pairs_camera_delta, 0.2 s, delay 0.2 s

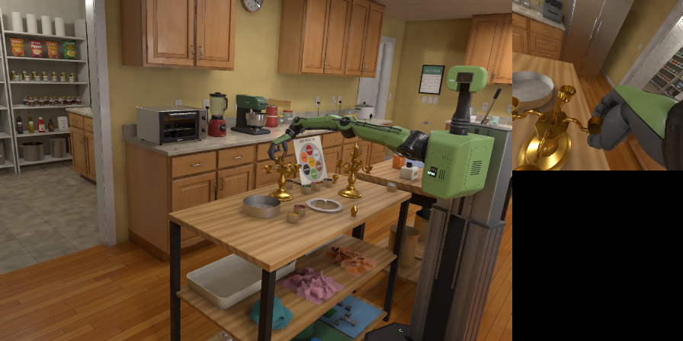R 114 -63 1981, -10 99 9, -98 -8 -16, 29, tips 15 22 124, 23 66 125, 6 68 125, -10 43 56. Base. Camera 640, 5 -96 -26

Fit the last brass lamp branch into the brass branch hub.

position x=+0 y=+2 z=+1 rotation rx=-0.7 ry=+1.6 rz=-0.4 grip=-15 thumb thumb_x=+1 thumb_y=+14 thumb_z=-3 index index_x=-1 index_y=-6 index_z=-1 middle middle_x=+1 middle_y=-6 middle_z=-2 ring ring_x=+0 ring_y=+0 ring_z=+0 | base forward=+0 left=+0 turn_left=+0.0
